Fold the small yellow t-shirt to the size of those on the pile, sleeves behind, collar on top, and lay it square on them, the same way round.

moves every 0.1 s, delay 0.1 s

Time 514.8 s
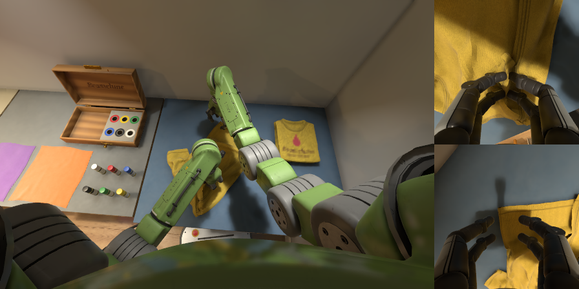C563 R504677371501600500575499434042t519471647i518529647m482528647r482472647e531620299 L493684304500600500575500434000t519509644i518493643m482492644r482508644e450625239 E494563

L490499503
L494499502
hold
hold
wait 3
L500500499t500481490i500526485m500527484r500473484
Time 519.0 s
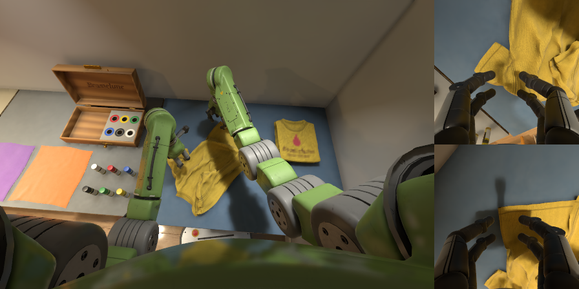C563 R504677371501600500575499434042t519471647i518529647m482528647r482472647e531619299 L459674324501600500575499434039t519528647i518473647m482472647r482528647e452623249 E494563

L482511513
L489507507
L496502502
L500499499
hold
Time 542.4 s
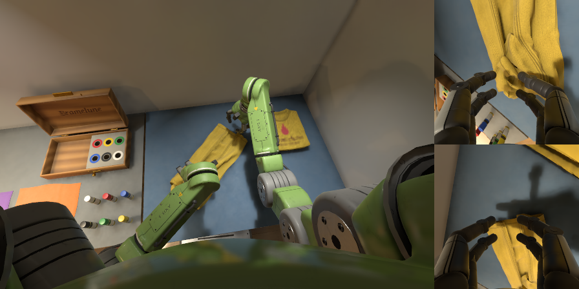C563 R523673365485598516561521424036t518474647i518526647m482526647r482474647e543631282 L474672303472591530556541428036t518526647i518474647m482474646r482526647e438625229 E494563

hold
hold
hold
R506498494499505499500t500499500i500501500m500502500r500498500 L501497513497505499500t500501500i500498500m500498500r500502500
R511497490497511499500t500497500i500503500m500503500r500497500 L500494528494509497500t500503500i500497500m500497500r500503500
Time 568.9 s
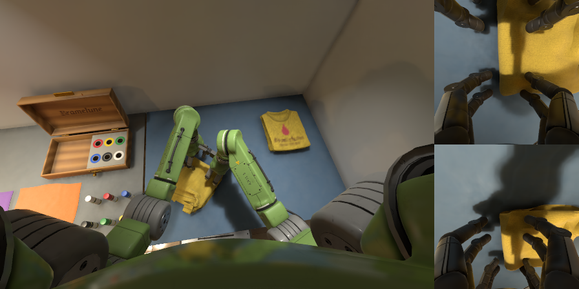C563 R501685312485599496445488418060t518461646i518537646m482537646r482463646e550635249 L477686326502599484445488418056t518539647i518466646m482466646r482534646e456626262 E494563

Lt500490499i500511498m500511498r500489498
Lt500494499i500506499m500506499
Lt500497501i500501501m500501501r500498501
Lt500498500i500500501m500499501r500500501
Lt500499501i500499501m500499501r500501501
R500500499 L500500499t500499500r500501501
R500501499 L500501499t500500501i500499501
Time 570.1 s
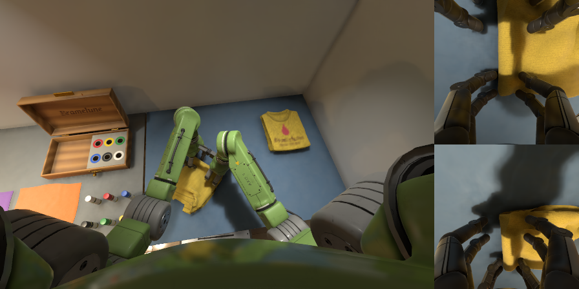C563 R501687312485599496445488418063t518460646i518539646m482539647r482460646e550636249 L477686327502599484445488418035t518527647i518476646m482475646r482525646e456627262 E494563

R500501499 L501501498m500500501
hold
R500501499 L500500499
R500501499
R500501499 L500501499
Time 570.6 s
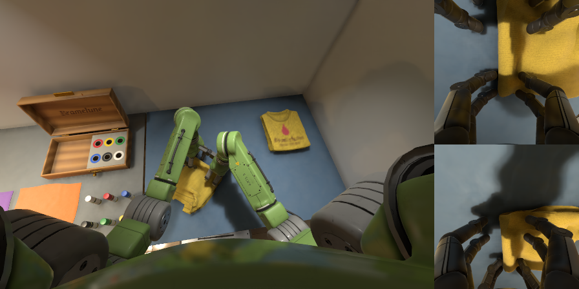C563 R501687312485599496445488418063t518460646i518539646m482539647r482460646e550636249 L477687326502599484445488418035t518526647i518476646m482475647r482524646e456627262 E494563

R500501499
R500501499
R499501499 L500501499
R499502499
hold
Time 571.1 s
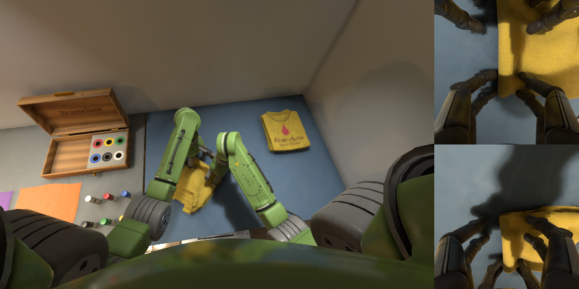C563 R501688312485599496445488418063t518460646i518539646m482539647r482460646e550636249 L477687326502599484445488418035t518526647i518476646m482475647r482524646e456627262 E494563

Rm500501500
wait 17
Lt500501500m500499500r500501501
R500501499 Lt500506500i500494501m500493500r500507501
Lt500512500i500486501m500487500r500513501
R500501499 Lt500513500i500484500m500485500r500515500
R500502499 Lt500511500r500514500
Rt501499500m500501501 Lt500508500r500511499
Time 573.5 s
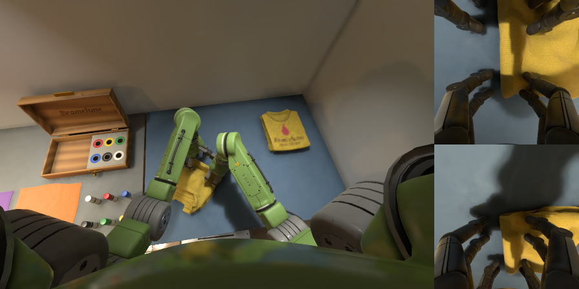C563 R501689312485599496445488417063t518461646i518540646m482540646r482460646e550636249 L477687326502599484445488418055t518536647i518465647m482465647r482534647e456627262 E494563

Lt500506500r500505500
Lr500500499
Lr500498500
L500501499t500498500i500504500m500504500r500496500
Rt500498501m500499500 Lt500493500i500510499m500510499r500492500
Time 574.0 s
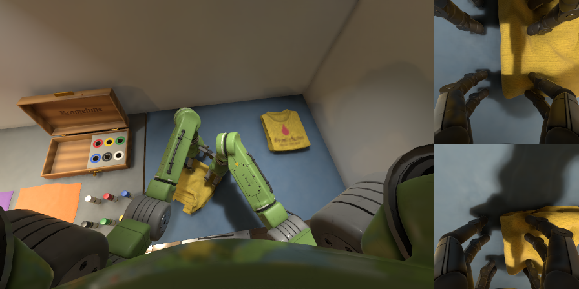C563 R501689312485599496445489417063t519461646i518540646m482541647r482460646e550636249 L478688326502599484445488418069t518544647i518459646m482459647r482542646e456627262 E494563

Ri500501500 L500501499t500489499i500515498m500515498r500486499
Rm500499499 Lt500490499r500488499
Lt500492499i500507499m500507499
L500501500t500495500i500503501m500503500
Lm500501501r500498500
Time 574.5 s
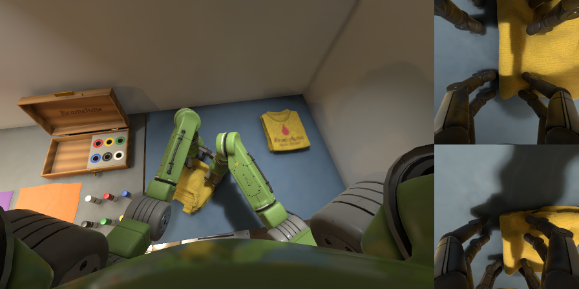C563 R501689312485599496445489417064t519460647i518540646m482540647r482460646e550636249 L477688326502599484445488418043t518532646i518474645m482474645r482529646e456627262 E494563

L501501499i500500501r500499500
Rt499498500
L500501499
Lm500499500
Li500499501r500501501
hold
L500501499
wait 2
Rt501497500 L501501499
Rt501497500
Rt501497500 Lm500499500
Rt500497501 L500501500
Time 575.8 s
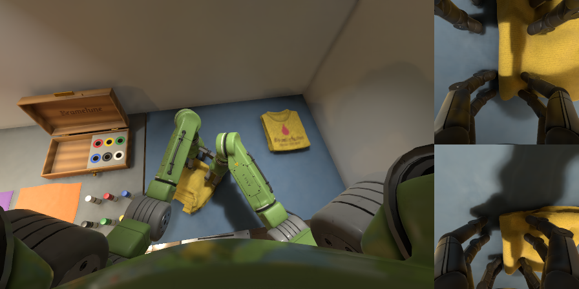C563 R501689312485599496445489417065t519460646i518540646m482540646r482460646e550636249 L478689326502599484445488418042t518531646i518473647m482473646r482529646e456627262 E494563

R501502499
Li500499500
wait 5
Rt500502500i500497500m500497500r500503500 L500501499t500497500i500504499m500503500r500497499
R500503498t500504500i500493500m500494500r500507500 L500501498t500490498i500514496m500513497r500487497
R499502497t500511498i500484498m500484498r500516498 L499502497t500482495i500525491m500524492r500476492
R499502496t500521495i500472493m500472493r500528493 L499502497t500473490i500534484m500535484r500465485
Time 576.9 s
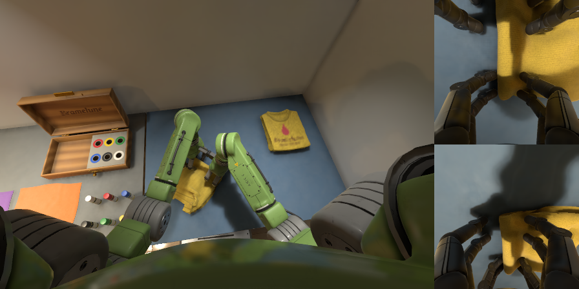C563 R501689312486599497445489417060t518460647i518537646m482537646r482464646e550636249 L477689326502599484445488418031t518526645i518479645m482479645r482524645e456627262 E494563

R498502496t500523495i500472492m500472492r500527492 L499501497t500476490i500530485m500530485r500468485
Rt500499502i500505502m500505502r500494502 L499500497t500483494i500519492m500520491r500479491
R499500498t500494504i500512505m500511505r500488505 L499501497t500485495i500516493m500517493r500480492
R499502497t500491503i500515505m500516505r500482506 L498502497t500486495i500516493m500517493r500480492
R498503497t500497502i500502502m500503502r500497502 L498503496t500482492i500522489m500522489r500475488
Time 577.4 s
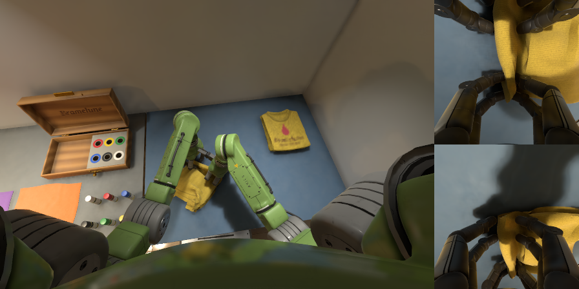C563 R500689310485599496445488418034t519475645i518525646m482526646r482474646e550636248 L477689325502599485445488418005t518514643i518493641m482493641r482511642e456628260 E494563

R498503496t500502500i500493499m500493499r500507499 L498503496t500481491i500524488m500524487r500474487
R498503496t500508499i500485497m500484496r500518496 L498503496t500480491i500525487m500525486r500473486
R498503496t500517495i500474491m500473490r500528490 L497503496i500526486r500472485
R498503495t500519494i500477490m500476490r500524490 L497503495t500480490m500526485
R498501496t500523491i500473486m500472486r500528486 Lt500479490i500527485
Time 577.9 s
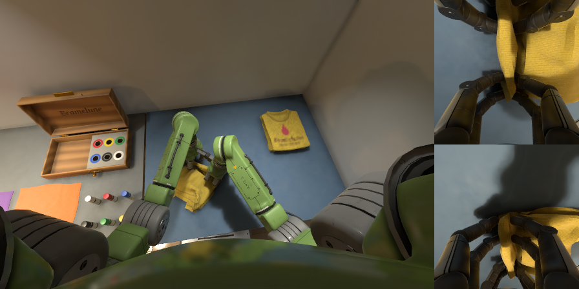C563 R499690309485599496445488417009t519484643i518509642m482512642r482489642e550636248 L476689324502599485445489417004t518513644i518492642m482493642r482510643e455628259 E494563

R499500497i500480490m500474487 Lr500472484
R499502497t500515494i500481491m500475488r500524489 Lm500527485
R498503497t500517492i500478488m500472486r500527486 L498503497t500479489r500471484
R498503496t500519491i500477487m500472485r500528485
R498503496m500471484r500529484 L498503497i500528484m500527484
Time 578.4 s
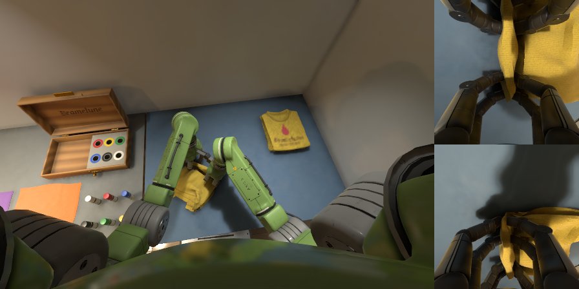C563 R498690308485599496445488417001t519488643i518505641m482510643r482490643e551636247 L476689324502599485445489417004t518512644i518492642m482493642r482511643e455628259 E494563

Ri500476486 L498502497
Rt500520490m500471483 Lr500470483
Rm500470483
R499502497r500530483
Lt500478489
hold
R500503497 Lm500528483
Li500529484
Ri500475485 Lt500478488
hold
Lr500470482
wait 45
R499495496500500499500 L498496496501500499500
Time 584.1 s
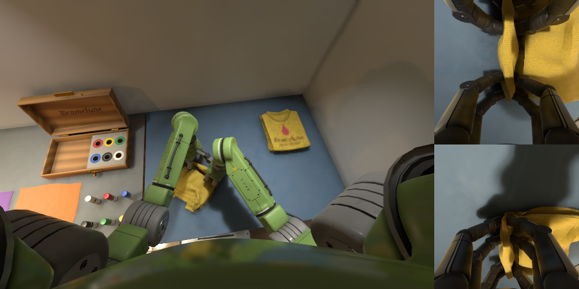C563 R498690308485599496445488417001t519488644i518505642m482510644r482490644e551636247 L476689324502599485445489417004t519512645i518492643m482493643r482510644e455628259 E494563

R498487495501500499500 L496488494
R497482495503500498500t500521490 L496484494502500499500
R498480496503500498500m500469482 L498482495503500498500i500529483m500529483
R498480496502500498500r500531482 L498482496503500498500
R498481497503500498500t500521489i500474484 L498482497503500498500
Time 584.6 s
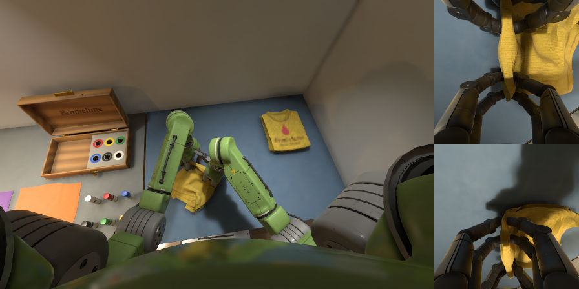C563 R497682306487599500444493417001t519488644i518505642m482510644r482490644e552635247 L475682322505599489444494417004t519512645i518492643m482493643r482511644e454627254 E494563

R498481497504500497500t500516492i500481489m500476487r500525487 L498481497503500498500m500529482r500469482
R498481496505500496500t500510496i500489495m500484493r500516493 L498481496504500497500
R498481496505500496500t500508497i500491497m500487495r500513494 L498481496505500496500i500530483
R498481496505500497500r500514494 L498481496505500496500
R498481496505500497500m500486494 L498481496505500497500
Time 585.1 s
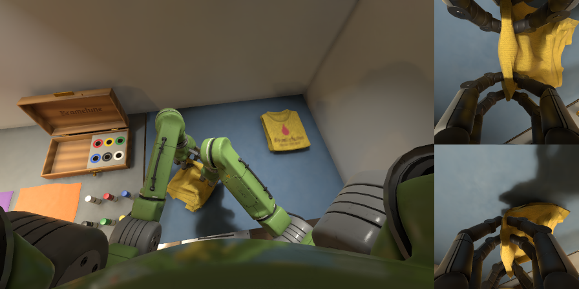C563 R496671305493599509444503417002t519488645i518506643m482511645r482489645e552633247 L474671320511599497444504417004t519512645i518492643m482494643r482511644e452624249 E494563

R498481497505500496500m500485494r500515494 L498481496505500497500t500477488i500530482
R498481497505500496500t500510496i500490496 L499481497505500497500
R499481497505500496500 L499481498504500497500
R500481498505500496500r500516493 L499481498505500496500
R500481499505500496500m500485494 L500481499505500496500
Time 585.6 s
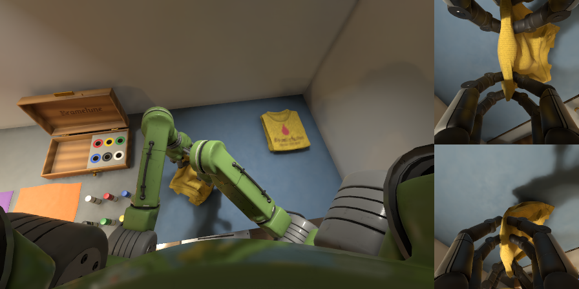C563 R496661304500598518445515418002t519488645i518506643m482510645r482489646e552629248 L473661319517598507445515418004t519512645i518492644m482493644r482511644e451622243 E494563

R500481500506500496500 L501481500505500496500
R501482501506500496500 L501481500506500496500
R501481501506500496500e500485500 L501481501506500496500m500530481e500503496
R501481501506500496500e501490500 L502481502506500496500i500531481e500502498
R502481502506500496500 L502482502506500496500
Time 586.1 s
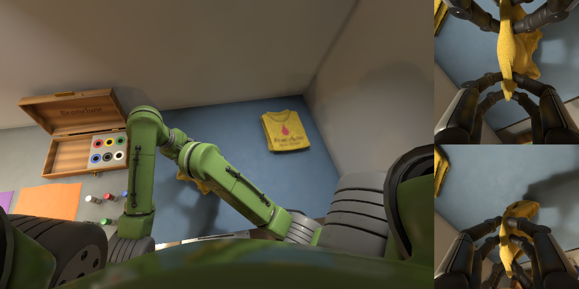C563 R496651305507595529446528421002t519488645i518506643m482510645r482488646e551624249 L473651320525595518447529420004t519512645i518492644m482493644r482510644e451623240 E494563

R502482503505500496500i500489496 L502482502505500496500
R503482503505500496500 L502481503505500496500
R503482502506500496500i500489495r500517492 L503482503506500497500
R503482502506499496500 L503482502506499497500
R504482503505499496500t500511495 L504482502505499496500r500469481
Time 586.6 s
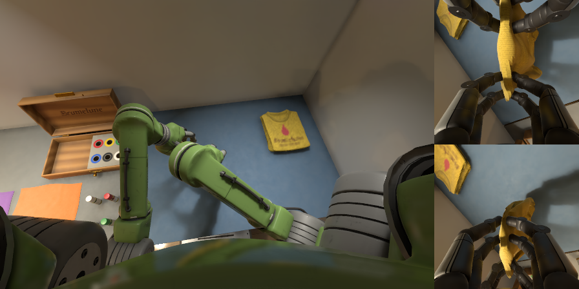C563 R498641307514591539449540424002t519487646i518505644m482510645r482488646e550618250 L475641322531591528449540424004t519511645i518492644m482493644r482510644e451622238 E494563

R505482504505499497500 L504482503505499496500
R505482505506498497500 L505482503505499497500
R506483505506499496500 L505483503505499497500i500532480
R506484504505499497500 L505484503505498497500
R504490502503499498500 L503490502503499498500
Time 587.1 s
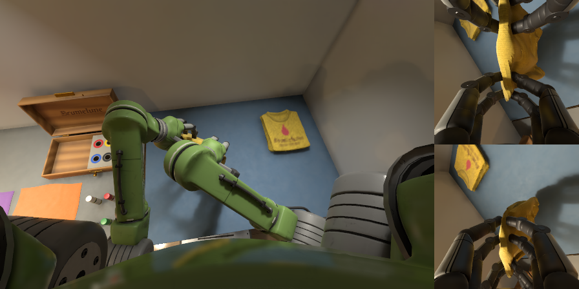C563 R501631310518586548454551427002t519487646i518505643m482509645r482488646e550613250 L477631324536586537454551427004t519511645i518491645m482493644r482510644e450621238 E494563

L501497500501500499500
hold
R500500500
hold
hold
hold
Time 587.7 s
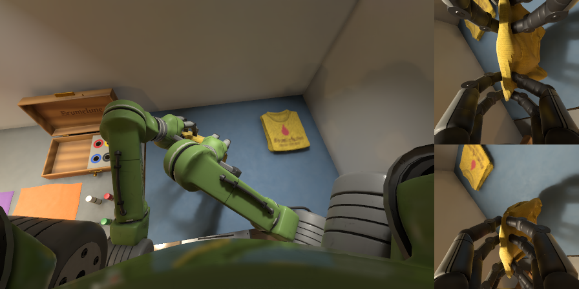C563 R501629310519585550455553428002t519487646i518505643m482509645r482488646e551612250 L478629325537585538455552428004t519511645i518491645m482493644r482510644e451621238 E494563

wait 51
B500499500
B499491500
B497477500
B495464500
L509498499 B495458500
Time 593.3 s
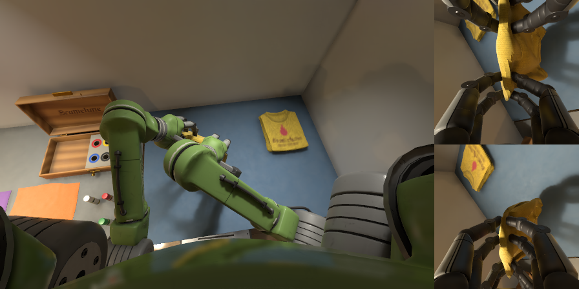C563 R502629310520584550455553428002t519487646i518505643m482509645r482488646e554612250 L479630325537584538456553428004t519511645i518491645m482493644r482510644e454621238 E494563

B495461500
B497472500
hold
B500499500
B500501500
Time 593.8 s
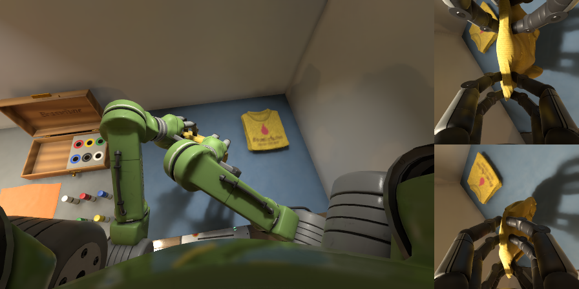C563 R499629311518585550454552428002t519487646i518505643m482509645r482488646e545612250 L476629325536585539454552428004t519511645i518491645m482493644r482510644e445621238 E494563

B500499500
B499497500
Lm500531480 B499495500
B499494500
B499494500
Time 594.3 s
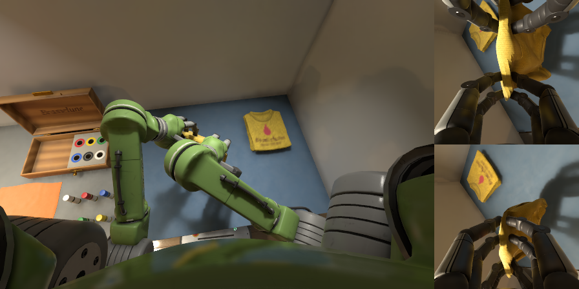C563 R502629310519585550455553428002t519487646i518505643m482509645r482488646e552612250 L478629325537585538455552428004t519511645i518491645m482493644r482510644e451621238 E494563

B499494500
B500493500
B500492500
B499492500
B498491500
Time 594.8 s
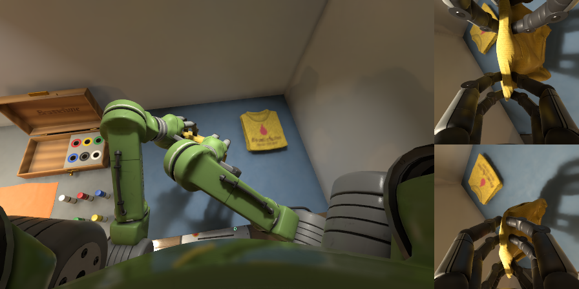C563 R502629310519585550455553428002t519487646i518505643m482509645r482488646e552612250 L478629325537585538455552428004t519511645i518491645m482493644r482510644e451621238 E494563

B499490500
B499490500
B499490500
B498490500
B499490500
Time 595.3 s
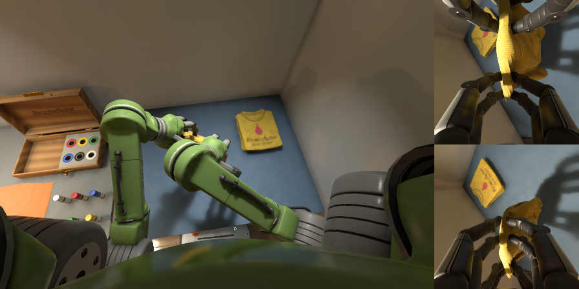C563 R501629310519585550455553428002t519487646i518505643m482509645r482488646e551612250 L478629325537585538455552428004t519511645i518491645m482493644r482510644e450621238 E494563

B499490500
B499489500
B498489499
B498490499
B499490500
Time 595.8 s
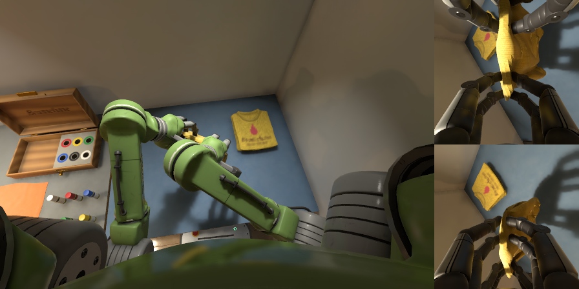C563 R501629310519585550455553428002t519487646i518505643m482509645r482488646e551612250 L478629325537585538455552428004t519511645i518491645m482493644r482510644e451621238 E494563

B499490501
B499491500
B499491500
B499492500
B499492500
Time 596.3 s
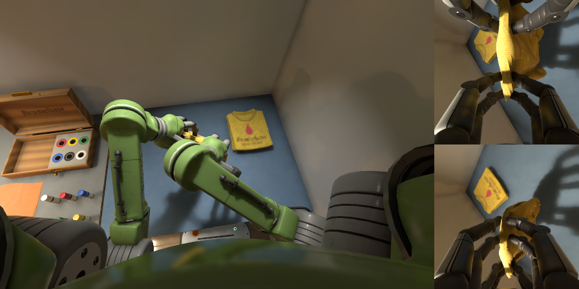C563 R501629310519585550455553428002t519487646i518505643m482509645r482488646e551612250 L478629325537585538455552428004t519511645i518491645m482493644r482510644e451621238 E494563

B499493500
B499494500
B499495500
B500495500
B500496500
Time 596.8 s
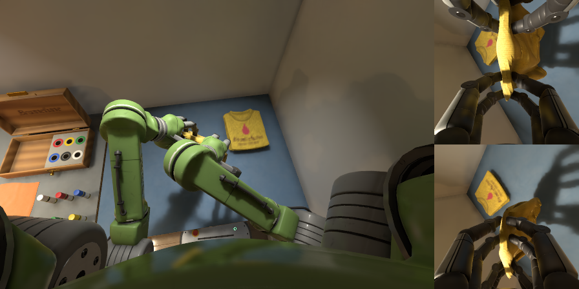C563 R501629310519585550455553428002t519487646i518505643m482509645r482488646e551612250 L478629325537585538455552428004t519511645i518491645m482493644r482510644e450621238 E494563

B500497500
hold
B500499500
hold
hold
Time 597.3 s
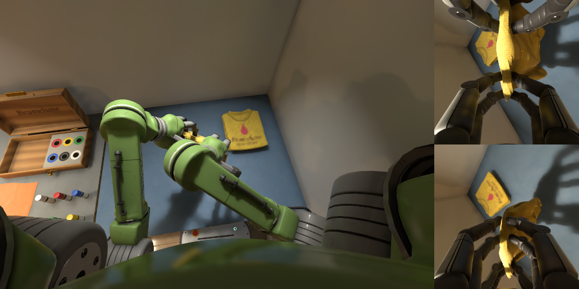C563 R501629310519585550455553428002t519487646i518505643m482509645r482488646e551612250 L478629325537585538455552428004t519511645i518491645m482493644r482510644e450621238 E494563

hold
hold
hold
hold
hold
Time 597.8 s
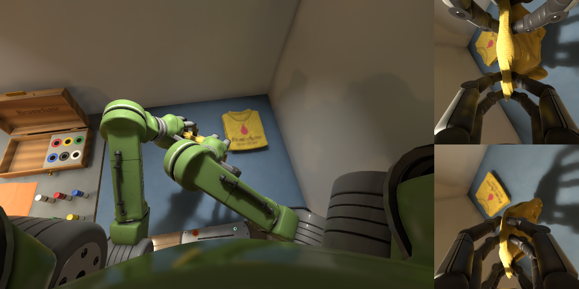C563 R501629310519585550455553428002t519487646i518505643m482509645r482488646e551612250 L478629325537585538455552428004t519511645i518491645m482493644r482510644e450621238 E494563

hold
hold
hold
hold
hold
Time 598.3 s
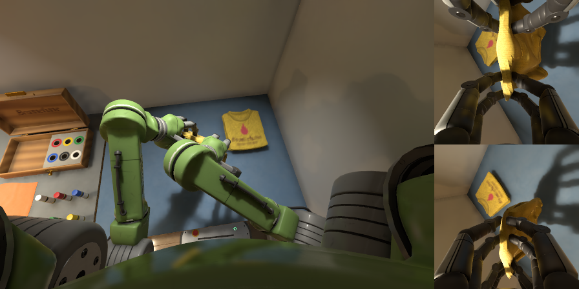C563 R501629310519585550455553428002t519487646i518505643m482509645r482488646e551612250 L478629325537585538455552428004t519511645i518491645m482493644r482510644e451621238 E494563

hold
hold
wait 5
R502497509501497500500 L501497506501497500500
R504495518502495499500 L502494513502495499500
R505494521502494499500 L503494516502494499500
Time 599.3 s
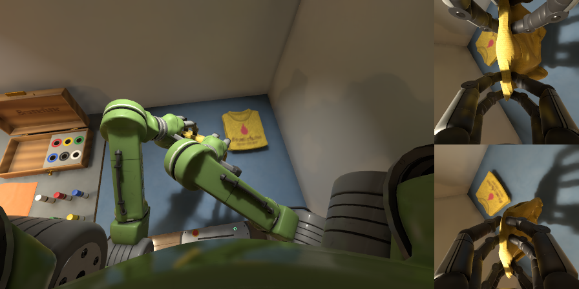C563 R501629312518584551456553427002t519487646i518505643m482509645r482488646e550613250 L478629326536585540456553427004t519511645i518491645m482493644r482510644e451621239 E494563

R505494521502494499500 L503494516503494499500
R506494521503494499500 L503494516503494499500t500478488
R507494520503494499500 L504495515503494499500
R507495519503494499500 L505495514503494499500
R507495519503494499500 L505495514503494499500
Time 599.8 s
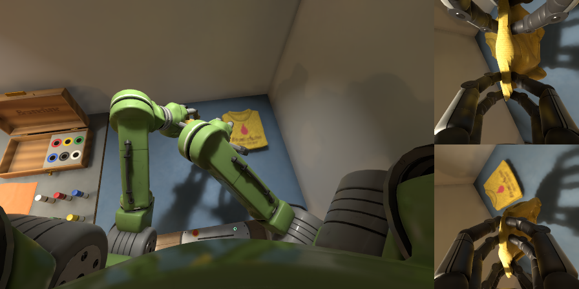C563 R504626324514582555466556425002t519487646i518505643m482509645r482488646e548616251 L480626335533582547466556425004t519511645i518491645m482493644r482510644e451621245 E494563

R508495519503494499500 L506495514502494499500
R508496519502494499500 L506496514502494499500
R509497518502494499500 L507497513503495499500
R509497518502495500500t500512495i500488494m500483492r500519491 L507497513502495499500
R510498517502495500500t500511495i500490495m500485493r500517492 L508497513502495500500
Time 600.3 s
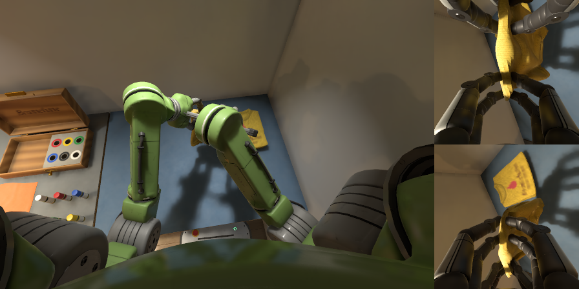C563 R508624335509580560475560424002t519487646i518505643m482509645r482488646e546619253 L483624344529580553475560424003t519511645i518491645m482493644r482510644e453621251 E494563

R511498517502495500500t500512495i500488494m500483492r500519491 L510497512502495500500
R512497517501495500500t500511495i500490495m500485493r500517492 L511497512501495500500
R513497517501495500500 L511498512501495500500
R514498517502495500500 L512498512501495499500
R514498517502495500500 L513498512502495499500
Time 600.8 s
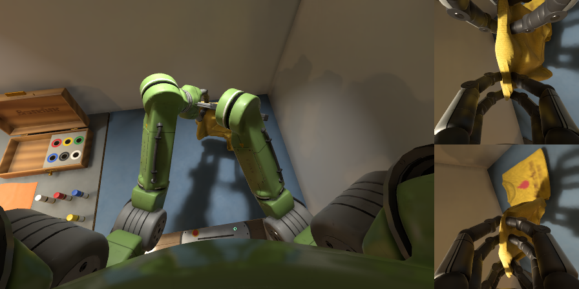C563 R514623346503579562483561423002t519488646i518505643m482509645r482488646e545621256 L488623352523579557482561423003t518511645i518491645m482493644r482510644e456620257 E494563

R514498516501496499500 L513497512502495500500
R514498516501496499500 L513498512501495500500
R514498517502495500500 L513498512501495500500
R514498517502495500500 L514498512502495500500
R513498517501495500500 L513498512502495499500
